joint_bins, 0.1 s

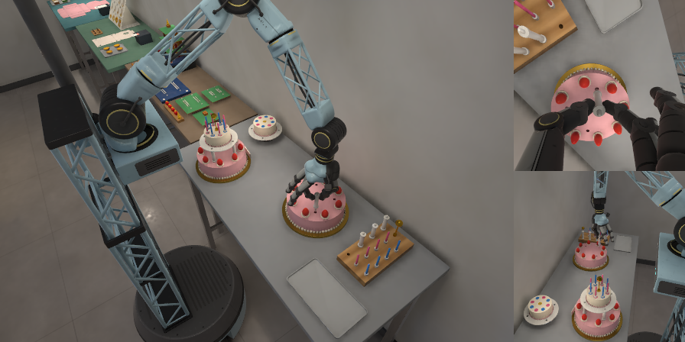R joints 14 51 -31 107 -142 -38 -39, 546 -380 176, -7 4 -100, -86 50 8, 9, tips 0 -19 176, 30 95 176, 0 14 178, -30 98 175. Torso joints 766. Camera 20 -992 1075, 32 65 -69, 86 -50 -8

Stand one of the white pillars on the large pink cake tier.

128 128 128 129 128 129 128 0 128 128 128 128 128 128 128 128 128 128 128 128 128
